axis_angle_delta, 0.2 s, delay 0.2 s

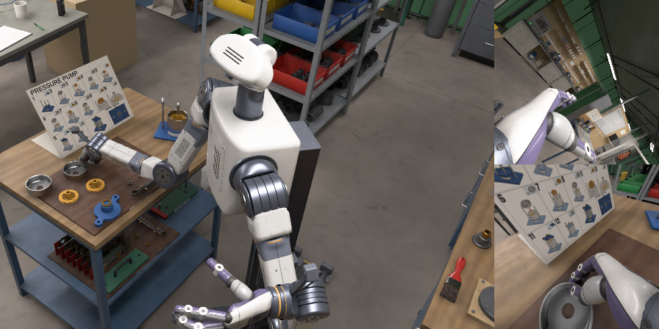R 506 -599 30, 58 -9 -81, -43 -88 -21, 0, tips 15 41 123, 24 52 125, 6 55 125, -10 40 64, -21 39 58. L 292 477 592, 74 -65 16, -66 -75 3, 96, tips 15 12 123, 21 -106 124, 4 -106 125, -13 -107 122, -28 -104 102. Base. Camera 437 986 1324, -29 -72 -63, -95 29 11

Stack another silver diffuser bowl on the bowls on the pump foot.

right position: 0.0 0.0 1.3; rotation: 0.15 -0.95 -0.28 0.1; thumb: 0.4 2.9 -1.5; index: -0.3 -1.3 -0.6; middle: -0.1 -1.4 -0.8; ring: 0.0 0.0 -0.4; little: 0.1 0.0 -0.3
left position: 0.0 0.0 0.0
base: 0.0 0.0 0.0
